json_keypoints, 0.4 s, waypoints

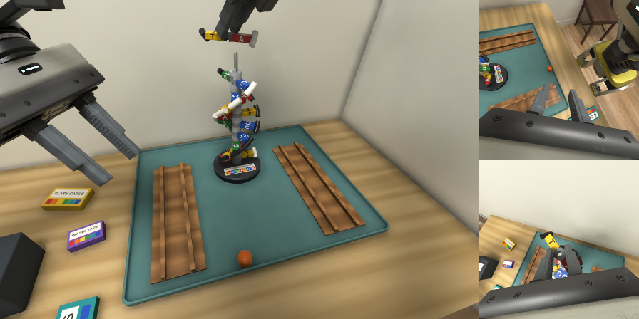R 579 -95 346, 53 35 -77, 55 -83 0, 23. L 336 85 261, -31 -53 -79, -86 50 0, 37. Base. Head -12 42. Camera 122 -18 430, 73 -16 -66, -21 -98 0
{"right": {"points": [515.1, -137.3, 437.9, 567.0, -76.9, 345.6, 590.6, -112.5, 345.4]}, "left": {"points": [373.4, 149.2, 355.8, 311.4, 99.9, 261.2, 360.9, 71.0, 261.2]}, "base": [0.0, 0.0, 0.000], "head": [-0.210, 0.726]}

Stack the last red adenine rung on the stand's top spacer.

{"right": {"points": [523.6, -140.5, 435.1, 582.2, -89.7, 342.9, 593.2, -106.4, 342.9]}, "left": {"points": [373.3, 149.5, 355.9, 311.3, 100.1, 261.3, 360.8, 71.2, 261.3]}, "base": [-0.1, 0.0, 0.000]}
